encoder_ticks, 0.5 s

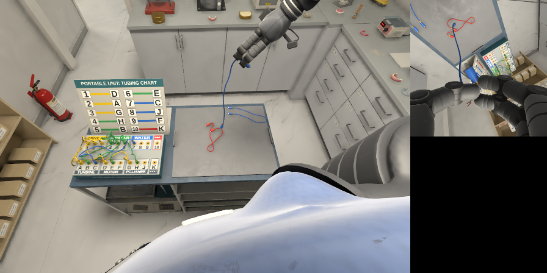R joints 93 88 -82 131 -65 19 20, 564 -381 486, 23 52 -82, -54 77 34, 0, tips 0 -9 159, 15 8 160, -15 4 160. Torso joints 923. Base. Head -25 58. Camera 116 -40 904, 47 -22 -85, -43 -90 0
3111,3053,1116,3536,1303,2269,2280,0,0,-9,159,15,8,160,-15,4,160,923,0,0,2048,1760,2711

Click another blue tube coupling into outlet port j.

3100,2932,1052,3451,1372,2235,2202,0,0,-6,157,15,6,158,-15,1,158,925,0,0,2048,1762,2711
